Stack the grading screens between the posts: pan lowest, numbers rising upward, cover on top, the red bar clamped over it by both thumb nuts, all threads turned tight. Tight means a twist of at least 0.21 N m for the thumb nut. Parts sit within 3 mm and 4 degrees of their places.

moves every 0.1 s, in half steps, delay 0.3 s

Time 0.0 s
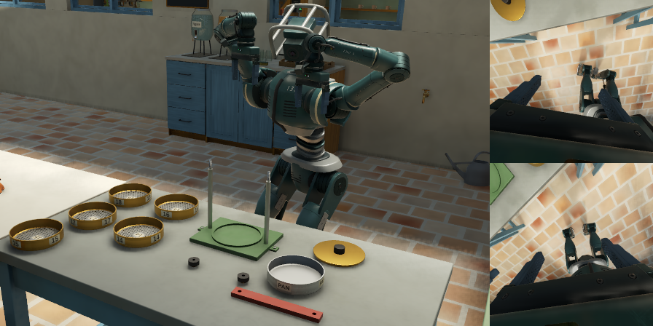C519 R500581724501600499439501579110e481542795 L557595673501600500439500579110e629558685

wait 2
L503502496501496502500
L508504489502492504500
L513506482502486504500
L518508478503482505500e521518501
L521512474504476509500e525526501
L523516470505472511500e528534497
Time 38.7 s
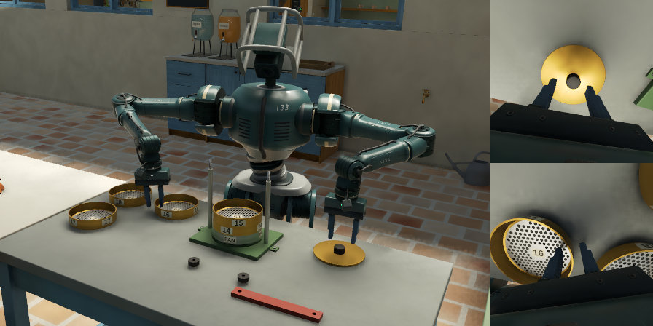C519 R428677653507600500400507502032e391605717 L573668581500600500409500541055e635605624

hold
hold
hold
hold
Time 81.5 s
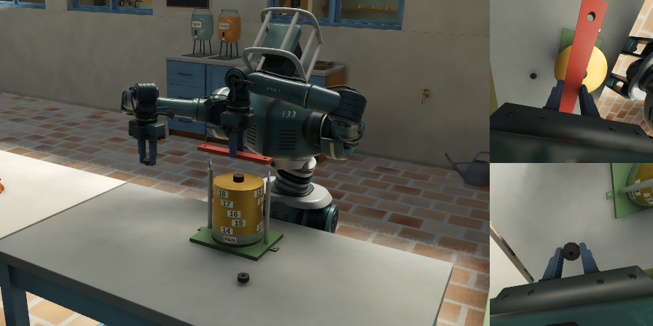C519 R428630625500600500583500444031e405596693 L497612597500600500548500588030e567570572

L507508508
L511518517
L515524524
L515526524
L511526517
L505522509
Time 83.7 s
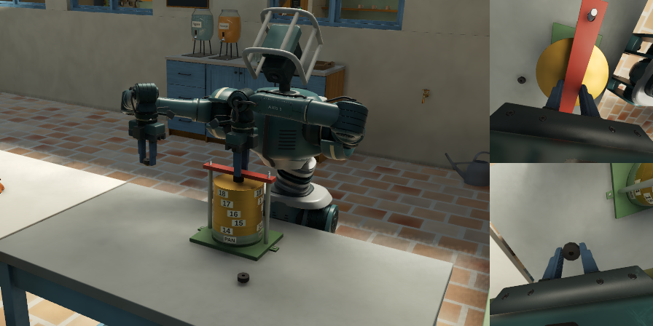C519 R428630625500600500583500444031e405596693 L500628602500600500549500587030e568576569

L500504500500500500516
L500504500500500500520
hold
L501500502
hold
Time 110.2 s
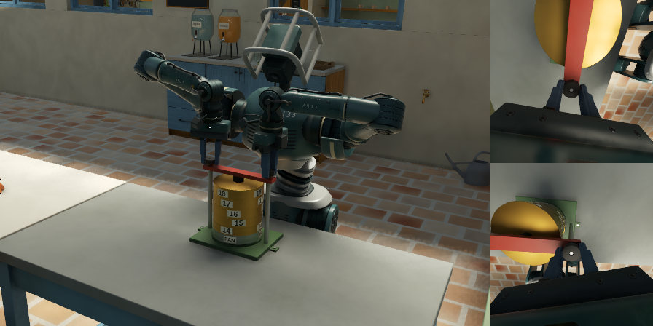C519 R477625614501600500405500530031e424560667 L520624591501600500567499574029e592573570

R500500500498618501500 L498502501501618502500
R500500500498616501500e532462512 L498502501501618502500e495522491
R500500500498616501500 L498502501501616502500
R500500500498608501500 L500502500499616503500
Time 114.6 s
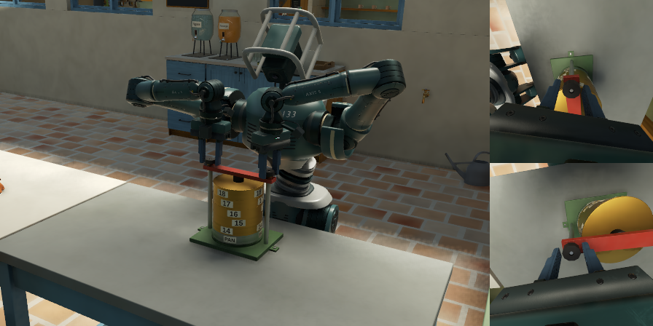C519 R477625614500600500596500470041e418580659 L520625592501600501433501425041e593552583

R500500500500474500500
L500500500
R500500500500500500460 L500500500500502500460
hold
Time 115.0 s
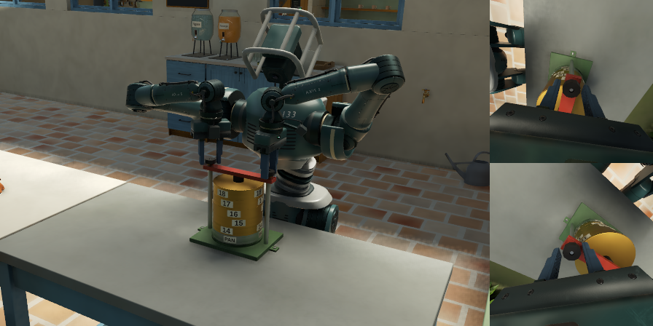C519 R477625614499600500595501532041e417584657 L520624592500600500451500413041e593550586

R500500500
hold
hold
hold
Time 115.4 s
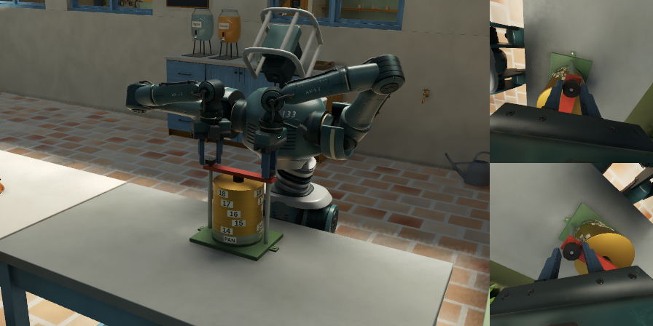C519 R477625614500600500595500532041e417584657 L520624592500600500450500413030e593550586

hold
hold
R499500498500508500500
R500500500500546500500
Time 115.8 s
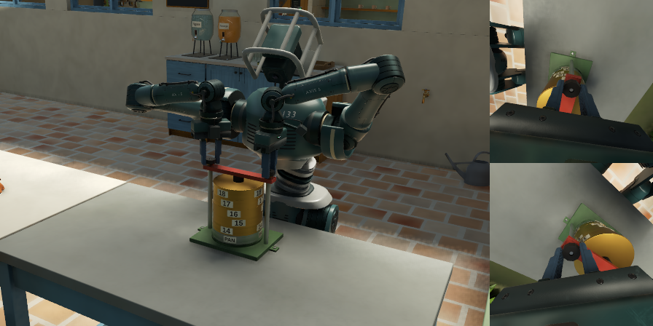C519 R477625614500600500595500532031e417584657 L520624592500600500450500413029e593550586

R500500500500590500500 L500502500500508500500
R500500500499612498500e501476511 L500502500500546500500
R500500500497616499500 L500502500500588500500
R500500500497616499500 L500502500498612501500e503532473
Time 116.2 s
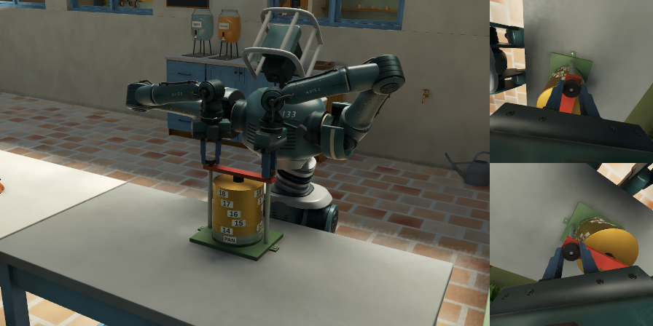C519 R477625614500600500599500511031e417584657 L520624592500600500450500414029e593550586

R500500500500616500500e504474511 L500502500498616501500
R500500500499616498500 L499502498498616501500
R500500500499616498500 L499502498498616501500e503532476
R500500500497616499500 L499502498499616503500
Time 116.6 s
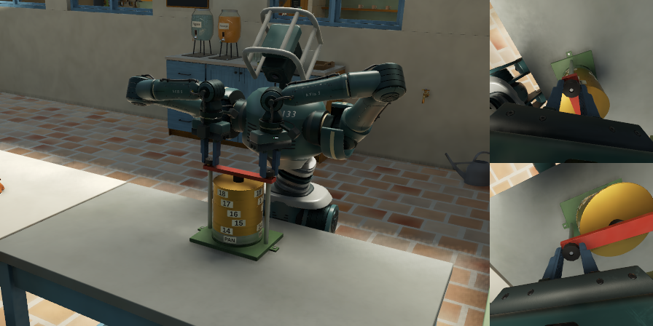C519 R477625614500600500568500426031e418578660 L520624592501600500405501469029e593556580

R500500500497616499500e507472512 L499502498499618503500
R500500500497616499500 L499502498499616503500
R500500500497616499500e509470513 L497502499499616503500e500528484
R500500500498618501500 L497502499499616503500
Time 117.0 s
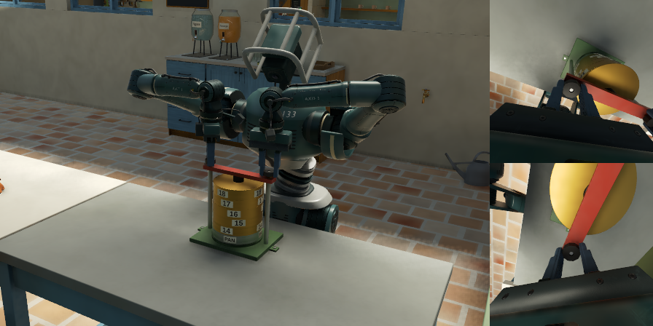C519 R477625614500600500501500400031e419574661 L520624592501600500409501540029e593561577

R500500500498618501500 L497502499499616503500
R500500500497616499500e511470512 L497502499499616503500e499528485
R500500500497616499500 L497502499499616503500
R500500500498616501500e517466514 L497502499499616503500e499524489
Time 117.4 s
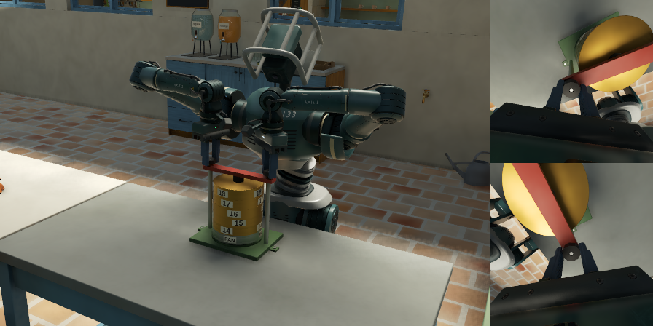C519 R477625614500600501426500433031e421568664 L520624592501600500469500595029e593567573

R500500500498616501500 L497502499501616502500
R500500500498616501500 L498502501502618504500
R500500500498616501500e522466511 L498502501502618504500e499526489
R500500500498616501500 L498502501501616502500
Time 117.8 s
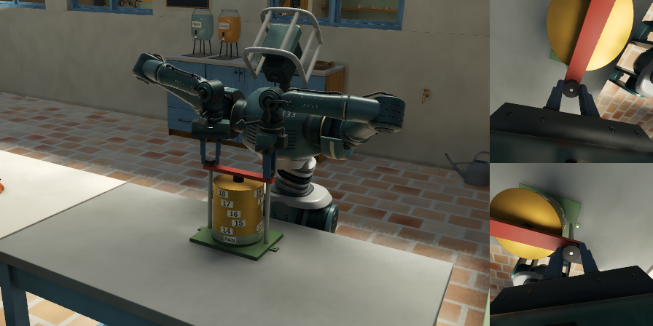C519 R477625614500600500400500510031e423562666 L520624591502600500550499587029e592572570

R500500500498616501500e527462512 L498502501499616503500
R500500500500616500500 L498502501499616503500
R500500500500616500500e530464513 L498502501502616504500e496522493
R500500500498616501500 L498502501502616504500
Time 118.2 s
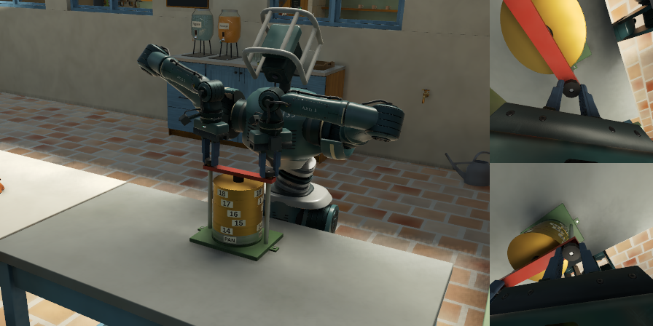C519 R477625614500600500449500586031e429554669 L520624591501600500599499511029e591579567

R500500500498608501500 L498502501502618504500
R500500500498570501500 L500502500502618504500e496526493
R500500500498528501500 L500502500502608504500
L500502500501570502500
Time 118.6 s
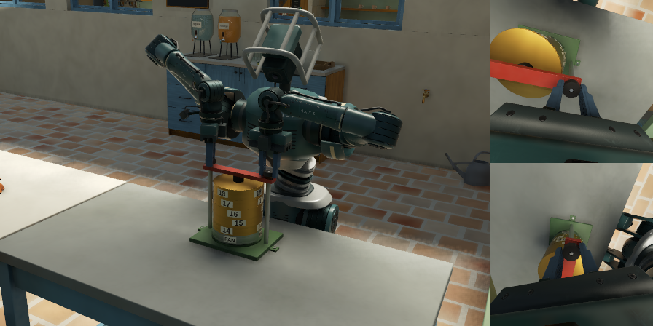C519 R477625614500600500528500596031e435547672 L520624591501600500574499433029e589584566

hold
hold
hold
R500500500500500500511 L500502500501500502512
